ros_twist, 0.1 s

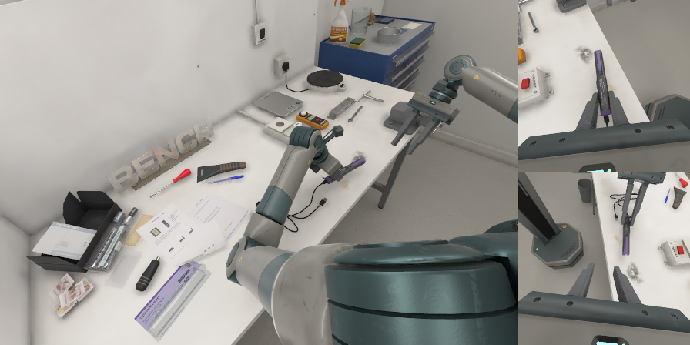R 683 -109 990, -28 50 -82, 87 50 1, 46. L 636 116 926, 28 -47 -84, -86 -51 -1, 24. Camera 35 326 1568, 70 6 -71, -1 -100 -9

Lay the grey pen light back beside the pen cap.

right_twist: {linear: {x: 0.000, y: 0.000, z: 0.000}, angular: {x: 0.00, y: 0.00, z: 0.00}}
right_gripper: {position: 0.046}
left_twist: {linear: {x: -0.038, y: 0.077, z: 0.224}, angular: {x: 0.00, y: 0.00, z: 0.00}}
left_gripper: {position: 0.014}
